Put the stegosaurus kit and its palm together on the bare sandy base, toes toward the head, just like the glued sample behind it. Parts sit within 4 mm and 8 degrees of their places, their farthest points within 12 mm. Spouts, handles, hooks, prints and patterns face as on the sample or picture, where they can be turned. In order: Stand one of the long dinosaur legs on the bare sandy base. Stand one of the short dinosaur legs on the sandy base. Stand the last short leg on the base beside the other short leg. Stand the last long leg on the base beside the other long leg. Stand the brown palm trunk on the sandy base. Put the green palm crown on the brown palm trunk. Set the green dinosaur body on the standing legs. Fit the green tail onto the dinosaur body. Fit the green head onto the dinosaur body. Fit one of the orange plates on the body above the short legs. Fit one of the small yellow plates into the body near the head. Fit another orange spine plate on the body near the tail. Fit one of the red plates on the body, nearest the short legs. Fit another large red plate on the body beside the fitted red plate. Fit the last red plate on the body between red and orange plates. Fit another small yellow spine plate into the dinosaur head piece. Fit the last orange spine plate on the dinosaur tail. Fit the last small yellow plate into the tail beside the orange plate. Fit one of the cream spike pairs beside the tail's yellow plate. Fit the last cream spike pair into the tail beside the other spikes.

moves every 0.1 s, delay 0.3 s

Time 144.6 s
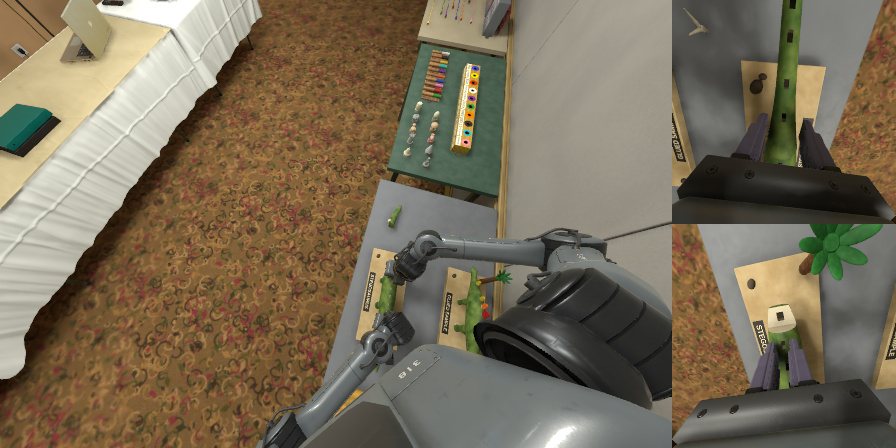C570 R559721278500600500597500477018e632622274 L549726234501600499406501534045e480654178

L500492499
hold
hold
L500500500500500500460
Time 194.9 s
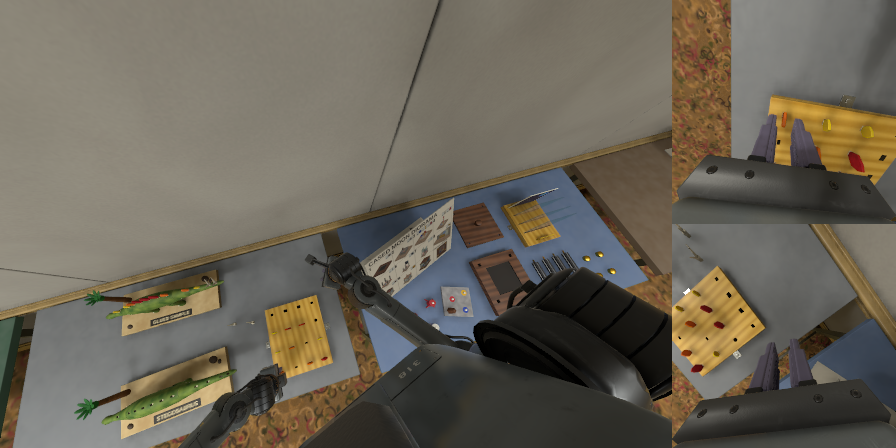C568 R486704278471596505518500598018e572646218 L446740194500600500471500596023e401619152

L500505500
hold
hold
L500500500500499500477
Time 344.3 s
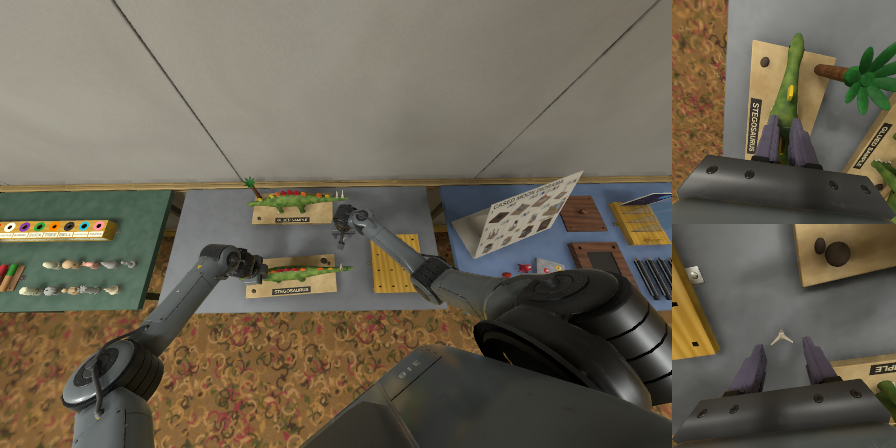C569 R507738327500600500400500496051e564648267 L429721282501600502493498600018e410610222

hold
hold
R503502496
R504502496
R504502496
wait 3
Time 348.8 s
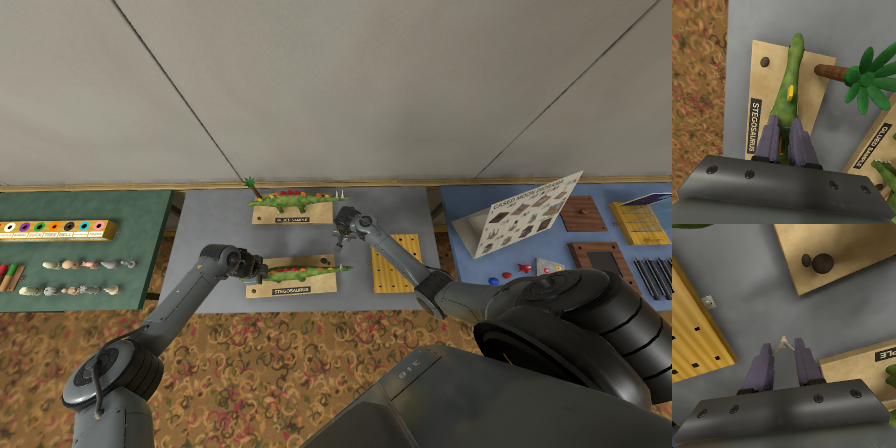C569 R508731322499600500401499517031e566650258 L429721282501600502493498600018e410610222

R503486481500518499500
R503486482499518500500
R503485481499518500500
R503484481500518500500
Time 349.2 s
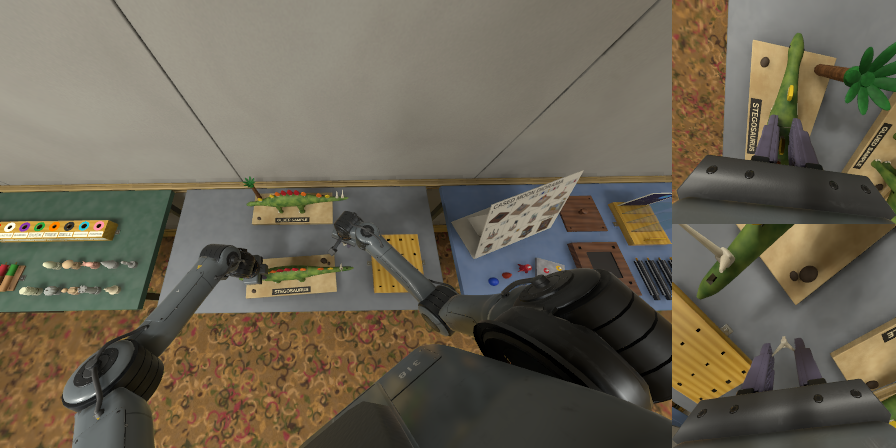C569 R509725314500600501410500544031e568651249 L429721282501600502493498600018e410610222

R504484481500517499500
R504484482500517499500
R503484482500518500500
R503484481499518500500
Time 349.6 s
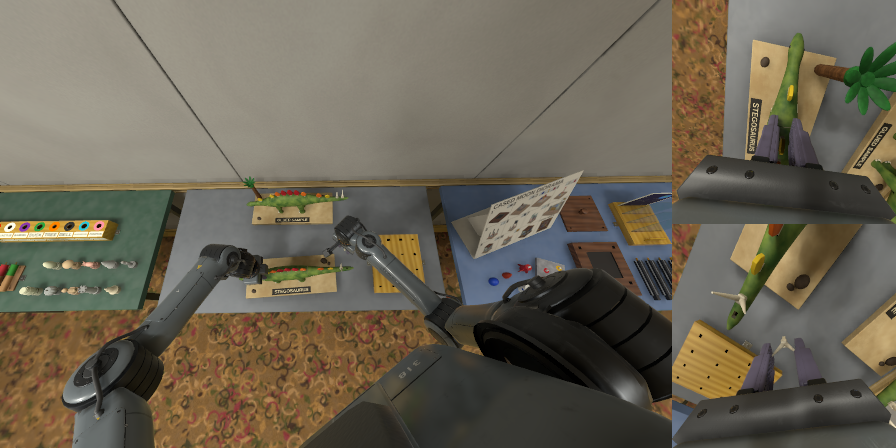C569 R509718307500600500426499567031e570651241 L429721282501600502492498600018e410610222

R503484481499518500500
R503484482500518500500
R503484482500518499500
R503484482499518499500
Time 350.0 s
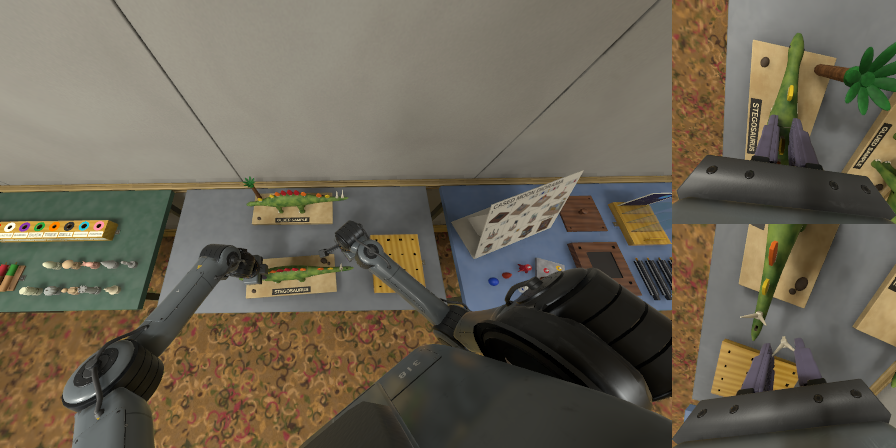C569 R509710300500600500447500585031e575651237 L429721282501600502492498600018e410610222

R503486483499517500500e510498498
R503489483500516500500e510498498
R503495486500513500500e509498500
R503502490500510500500e506499500
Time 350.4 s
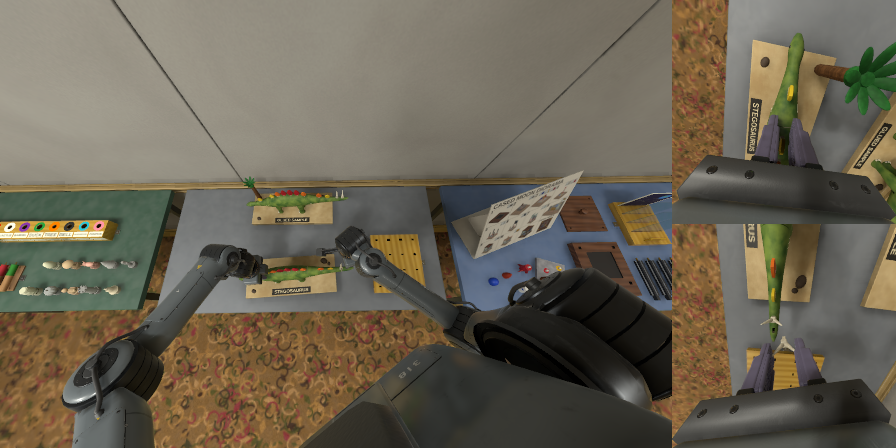C569 R510703293500600500472500596031e581650237 L429721282501600502493498600018e410610222

R502511492500507500500
R502518494
R503520496499501500500
R503518497
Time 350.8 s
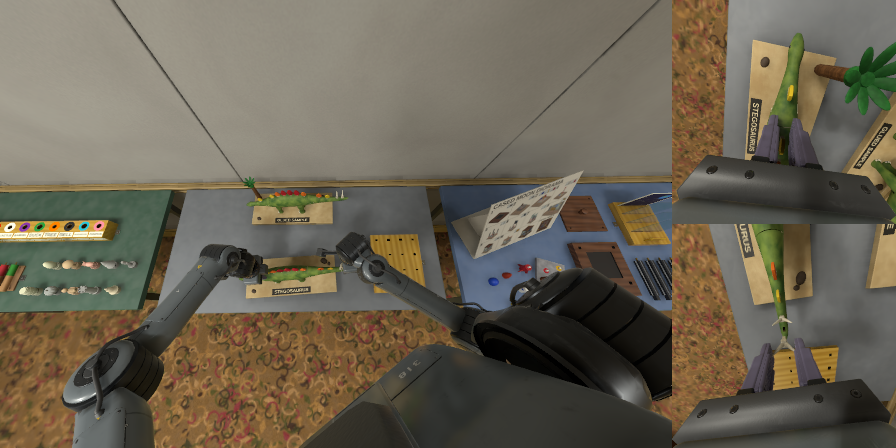C569 R510701288500600501491499600031e585649236 L429721282501600502493498600018e410610222

R502513498
R502508498
R502504498
hold
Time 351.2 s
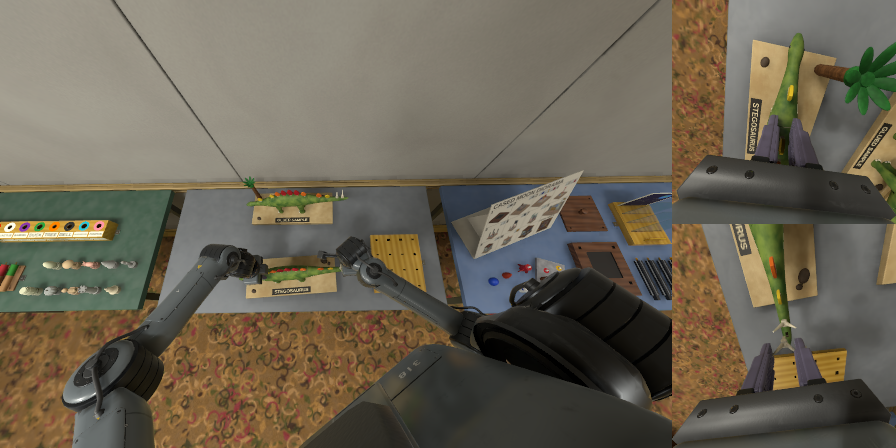C569 R510709287500600500493500600031e584649234 L429721282501600502492498600018e410610222

hold
R502501498
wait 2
R503502499
R503504500
R502506500500500501500
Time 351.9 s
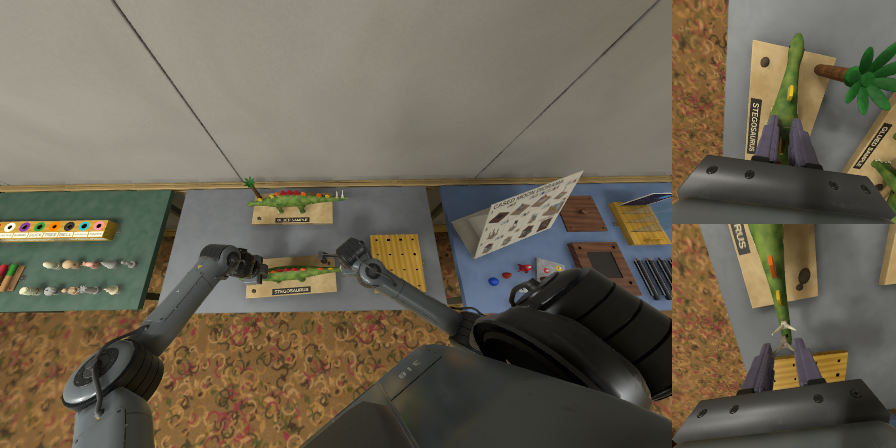C569 R510711287499600500492500600031e583649234 L429721282501600502492498600018e410610222

R502505500
R503504499
R503502499499500500500
R502502498
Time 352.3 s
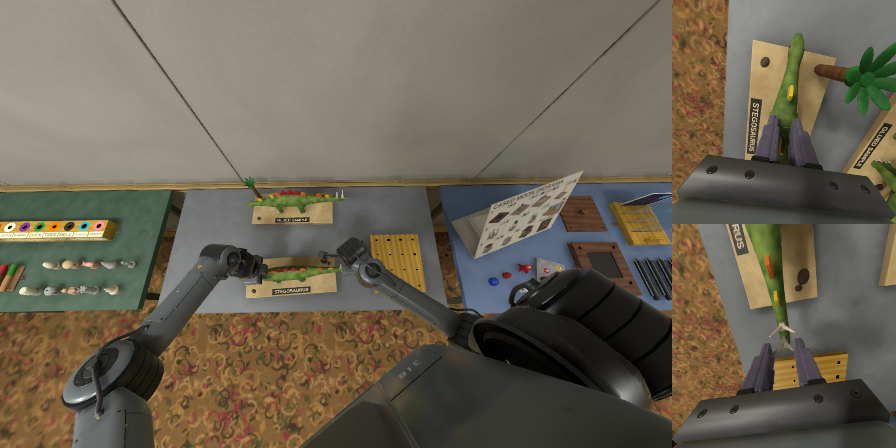C569 R510712288498600500492500600031e582649233 L429721282501600502492498600018e410610222

R502503497
R502504498
hold
R502504497
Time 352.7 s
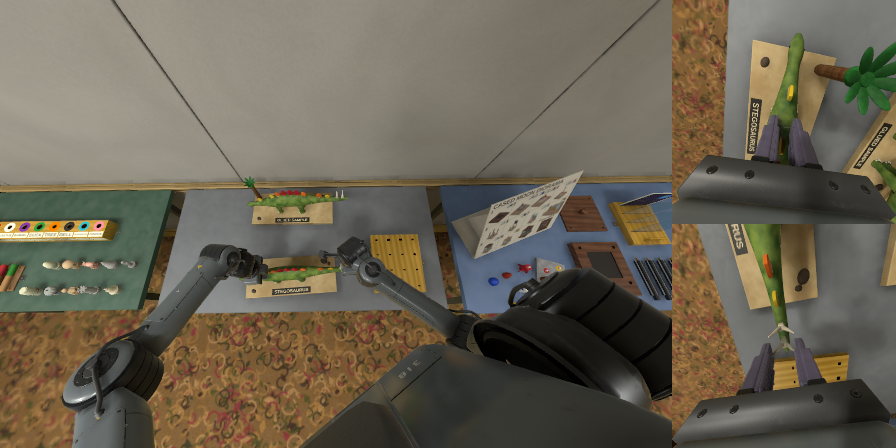C569 R510713288498600499492501600031e581649232 L429721282501600502492498600018e410610222

R502505497
R502506497
R503508496
R503509496
R503510495
R503510495
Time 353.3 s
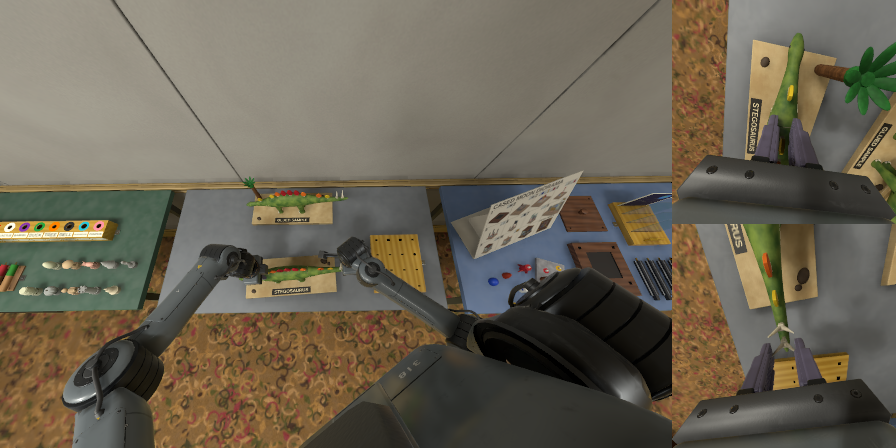C569 R509714290498600499493501600031e580650233 L428721284501600502493498600018e408610224

hold
R503509496499500499500
hold
hold
